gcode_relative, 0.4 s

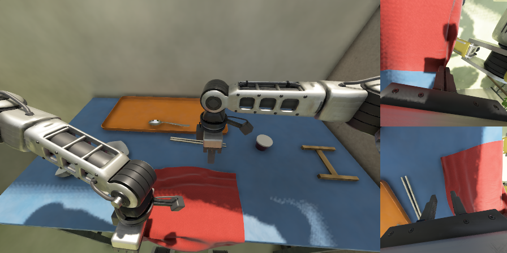R 384 -52 76, -9 -5 -99, -99 7 9, 34. L 172 135 23, -24 14 -96, -97 1 24, 2. Base. Camera 121 4 467, 70 3 -71, 4 -100 0

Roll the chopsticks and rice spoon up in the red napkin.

T1 G91 G1 X82.9 Y32.7 Z-5.0 A2.3 B-4.0 C-1.8 S34.0
T2 G91 G1 X0.0 Y0.0 Z0.0 A0.0 B0.0 C0.0 S0.0
